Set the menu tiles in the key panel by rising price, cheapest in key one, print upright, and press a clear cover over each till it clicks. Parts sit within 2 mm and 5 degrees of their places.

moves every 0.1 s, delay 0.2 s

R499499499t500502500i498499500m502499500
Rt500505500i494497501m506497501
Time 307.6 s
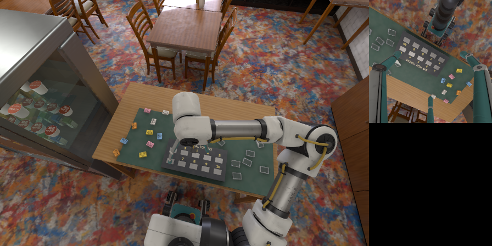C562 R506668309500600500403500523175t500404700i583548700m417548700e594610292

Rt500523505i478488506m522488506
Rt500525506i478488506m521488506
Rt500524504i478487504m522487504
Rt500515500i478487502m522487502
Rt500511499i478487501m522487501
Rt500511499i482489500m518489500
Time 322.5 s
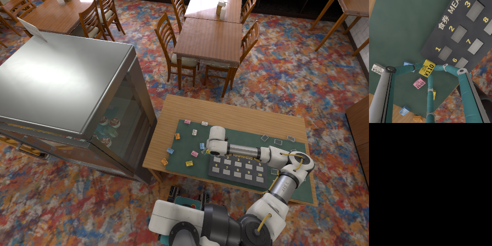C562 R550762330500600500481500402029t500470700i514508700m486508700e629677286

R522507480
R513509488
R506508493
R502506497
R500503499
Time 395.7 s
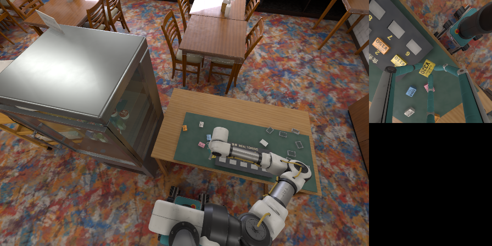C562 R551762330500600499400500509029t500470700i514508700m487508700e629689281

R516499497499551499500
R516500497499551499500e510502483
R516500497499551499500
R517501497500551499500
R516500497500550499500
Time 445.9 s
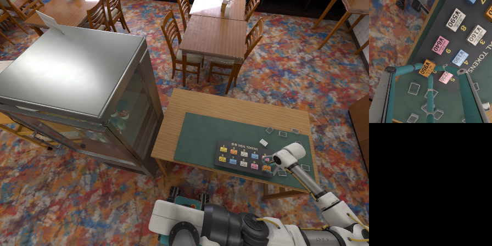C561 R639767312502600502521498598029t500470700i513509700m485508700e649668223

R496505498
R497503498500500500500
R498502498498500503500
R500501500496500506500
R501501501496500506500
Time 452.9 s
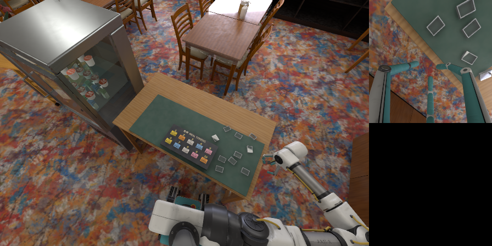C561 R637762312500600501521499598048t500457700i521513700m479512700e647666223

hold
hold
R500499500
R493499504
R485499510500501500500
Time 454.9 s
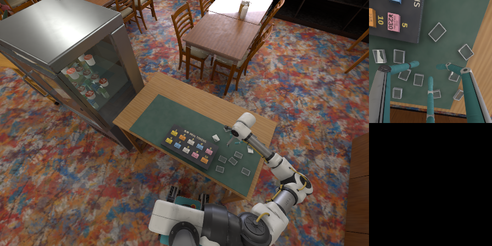C562 R582762356500600499580500559048t500457700i521513700m479512700e624699279

R466517524501510500500
R476519516
R485518509
R493514504501501500500
R497509501
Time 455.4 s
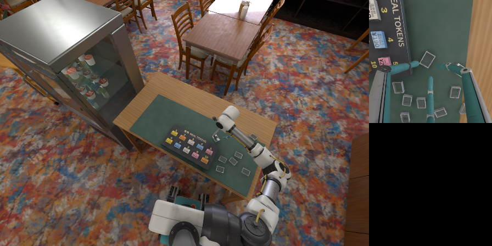C562 R568768367500600500589500545048t500457700i521513700m479512700e613704289

hold
hold
R499500499
hold
hold
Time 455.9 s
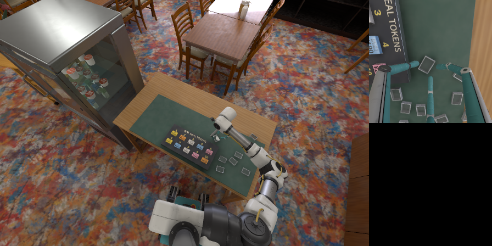C562 R567771368500600500590500544048t500457700i521513700m479512700e613705289

R499505499
R498510500
R498515500
R498515500
R498512499
R499508499
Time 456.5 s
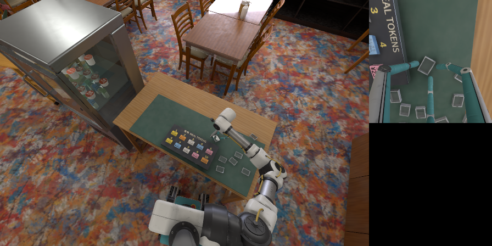C562 R567774368500600500590500544048t500457700i521513700m479512700e612706288

R499504499
hold
hold
hold
Rt500510500i493496500m507496500
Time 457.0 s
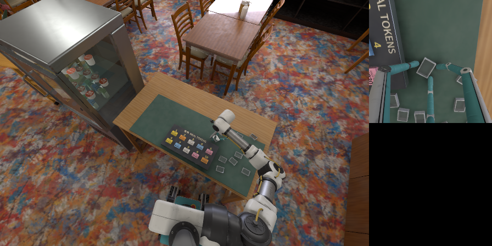C562 R566778368500600500590500544048t500457700i521513700m479512700e611708288

hold
Rt500509500i493495500m508496500
Rt500510499i493494499m508495498
Rt500510499i492493498m510493497
Ri491491497m510491496
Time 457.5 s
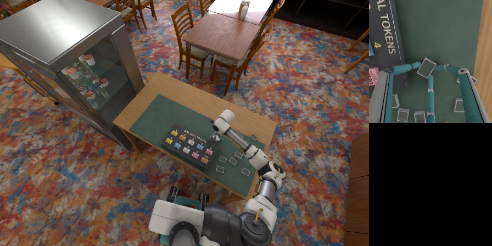C562 R566778368500600500590500544035t500464700i515510701m485510701e611708288

Ri491490496m509490496
Ri492489496m506488496
Ri493488496m505487496
hold
hold
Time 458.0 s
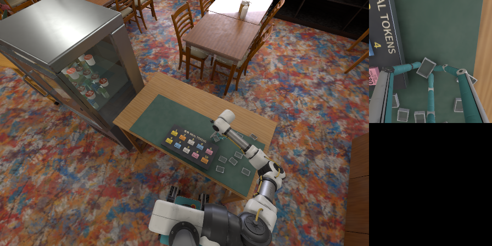C562 R566778368500600500590500544030t500463701i512507700m489507699e611708288

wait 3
R498499499
hold
hold
R498492499
R498483499
R497469500
R495460500e506485507
R492462500
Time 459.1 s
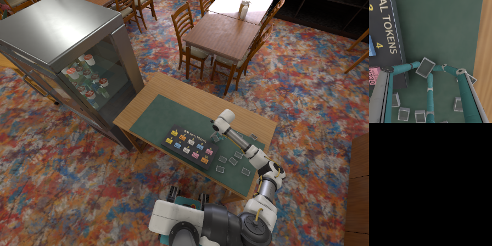C562 R566775368500600500590500544030t500461701i512506700m488505699e612706288

R490471500
R492483500
hold
hold
R498498499
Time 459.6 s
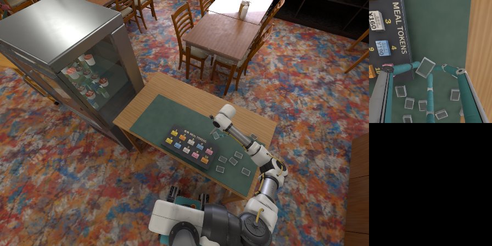C562 R564764368500600501590500544030t500461701i512506700m488505699e612702291

hold
hold
R494496500
R487493501
R472493503500497500500
R458495504500494500500
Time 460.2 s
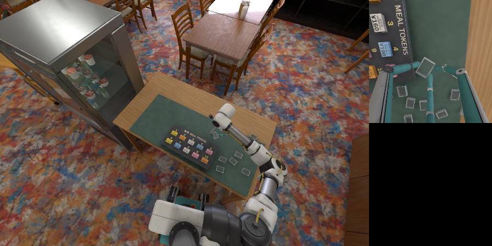C562 R562763368500600500590500544030t500461701i512506700m488505699e611702292

R445498506500489501500
R438498507499486501500
R434499507499483501500e461497527
R432499507499482501500
R432498507500482501500
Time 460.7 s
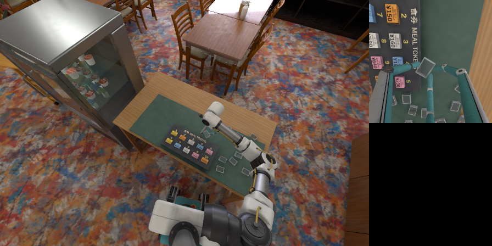C562 R544762371499600500584501555030t500461701i512506700m488505699e602703298

R432498507500482502500
R432498507500482502500
R432499508500482502500
R433499508500482501500e449489521
R435500507500482501500e448488518
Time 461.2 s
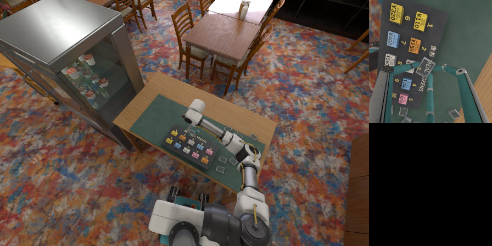C562 R518762374497600498567503574030t500461701i512506700m488505699e585702309

R440501506500485501500e451488515
R447503505500488502500
R458505504
R469507503501496501500
R481508501
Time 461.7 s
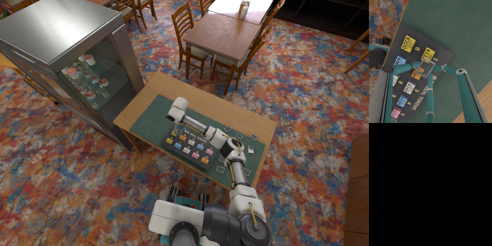C562 R494763376497600496550505586030t500461701i512506700m488505699e565697316

R489508500
R495506499
hold
hold
hold
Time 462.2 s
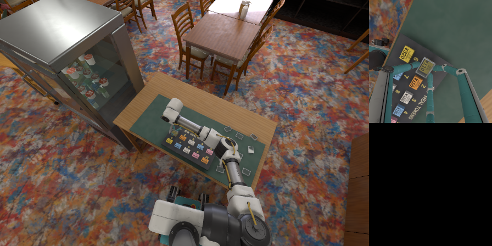C562 R488766377496600497548505588030t500461701i512506700m488505699e557698316

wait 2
R498501499502500496500
R497503499503500492500
R495505499504500490500
R496505499504500491500
R498503499503500494500
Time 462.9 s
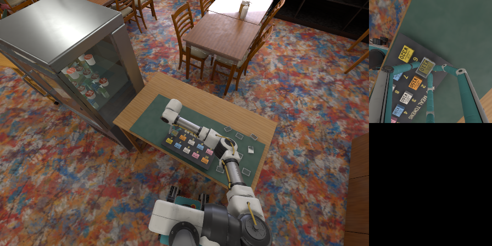C562 R488767377501600499548501588030t500461701i512506700m488505699e554697316

R502502500
R504502501499500502500
R504504501497500507500
R503506501495500509500
R502507501495500510500
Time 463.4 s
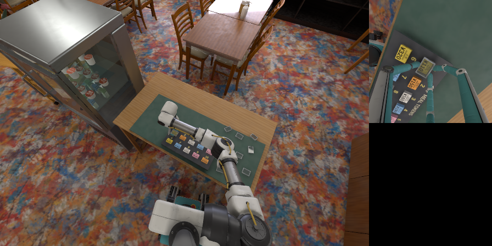C562 R489769378506600501548496588030t500461701i512506700m488505699e554698316

R501505500
hold
hold
R499500499500500501500
hold
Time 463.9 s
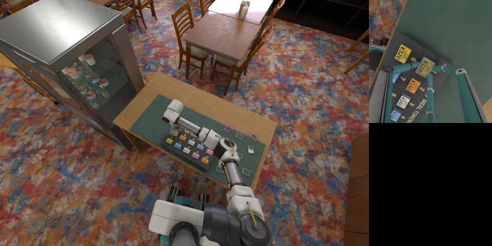C562 R489771378496600496548506588029t500460701i511505699m489504699e556699315

hold
Rt500492500i505503499m495503499
Rt500490500
R500499499t500490500i504503499m496503499
Rt500498499i507504500m493504500
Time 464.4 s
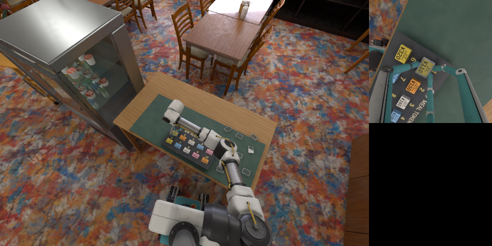C562 R488771378495600496548506588034t500457701i512506698m488505698e557700315

Rt500505499i507504501m493505501
Rt500506499m495504502
Rt500504499i502502501
Rt500502500
Rt500501500
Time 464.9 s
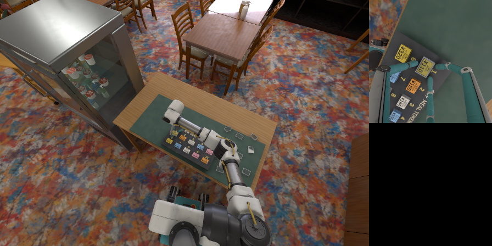C562 R489771378495600496548506588049t500455700i521511699m479512699e557700315

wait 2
R499490500499500500500
R499483499498501500500
R496481495497501500500
R492487489496501501500
R489494483495501501500e496498501
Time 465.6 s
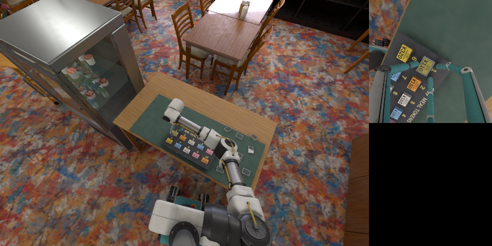C562 R489767377495600494548507587049t500457700i521512699m478512699e557698316

R487501481
R490507484497501500500
R493512490
R497514495
R498515498500500500500
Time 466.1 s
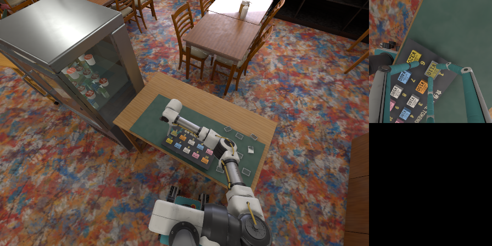C562 R485767372494599490549512586049t500457700i521512699m478512699e556699316

R499516498i500501502m501501501
Ri499501502m501501501
Ri497502502
Ri495502502
Ri494503502
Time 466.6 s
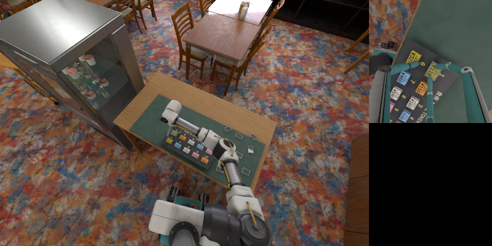C561 R484769373494599491550510586048t500457700i520510698m478511698e555700317

Ri494503502
R499509497
R500500497
R501492497
R502485498i503501501
R511481494i506500500
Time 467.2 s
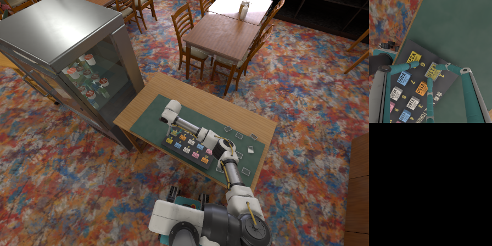C561 R484768373494599491549511586048t500457700i519512699m477512699e555699316

R525481488i506499500
R542487479i501500500e550507492
R556492473501500499500i498500500e562510486
R563495469502500499500e569509481
R567497467502500498500e575499480
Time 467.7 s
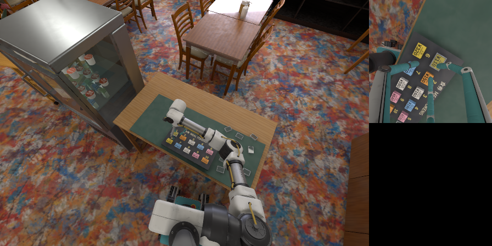C562 R496762366494599491550511586049t500457700i522512700m479513699e570701313

R567499466502500498500e574495476
R568499466e571495472
R567499466501500498500e566498466
R567500466501500498500e563498461
R567499466502500498500
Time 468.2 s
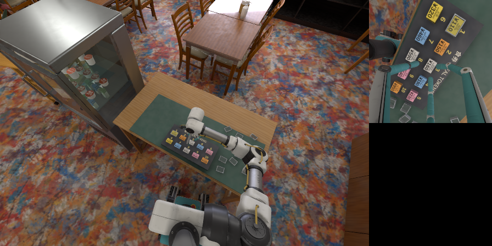C562 R523762354496600494550507586049t500457700i521512700m479513699e598701303

R567499467502500498500
R567499466502500498500
R567499467502500498500
R565501468502500498500
R561505469
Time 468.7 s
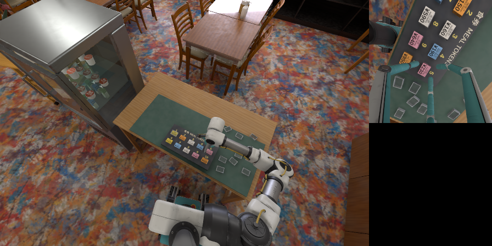C562 R547762343498600498550503587049t500457700i521512700m479513699e617700288

R552510473501500498500
R543515478
R531518484e519493469
R519519490e512496479
R509516495
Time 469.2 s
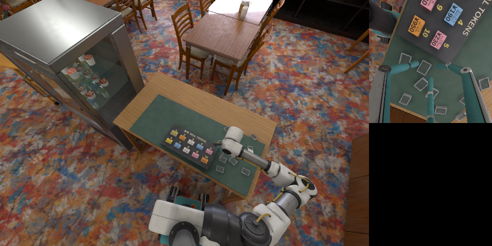C561 R571767332500600500550501587049t500457700i521512700m479513699e634696266

R503512497
R500508498
hold
R499501500
hold
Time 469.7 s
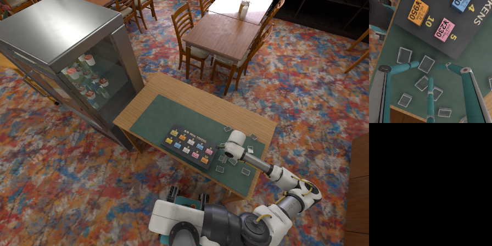C562 R573772330500600499550501587049t500457700i521512700m479513699e635696264

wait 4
R498504499501500500500
R496509498
R496514497
R497515498
R498512499
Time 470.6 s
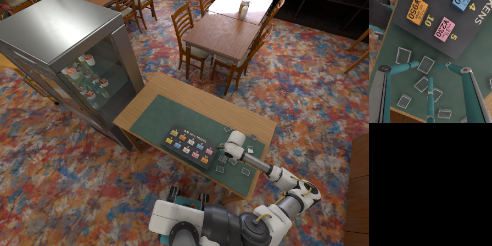C562 R573774330500600500550500587049t500457700i521512700m479513699e635697263

R499508499
hold
hold
hold
hold
